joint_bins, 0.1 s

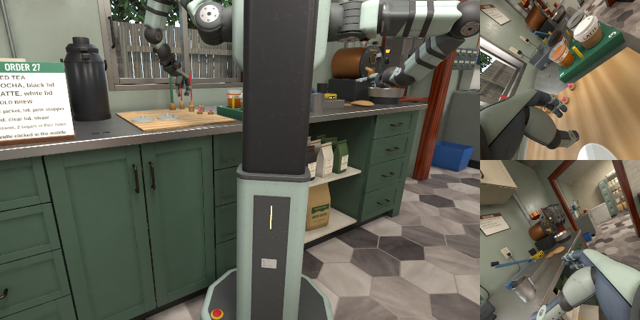R joints 80 108 50 130 -40 11 -32, 416 -377 1092, 76 63 -18, 64 -77 0, 81, tips 13 -16 101, 18 94 102, 3 95 103, -11 95 99. L joints 153 35 -52 123 -40 -7 -77, 356 415 1029, 2 0 -100, -90 43 -2, 34, tips 13 -12 105, 20 -59 105, 5 -59 105, -8 -34 55. Torso joints 839. Base. Camera -902 2 1131, 95 12 -30, 12 -99 1

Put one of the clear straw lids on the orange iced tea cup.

128 127 127 127 127 128 128 254 128 128 128 128 128 128 128 128 128 128 128 128 125 134 116 120 119 125 131 81 128 122 127 127 132 127 128 131 127 129 128 127 129 128 128 128
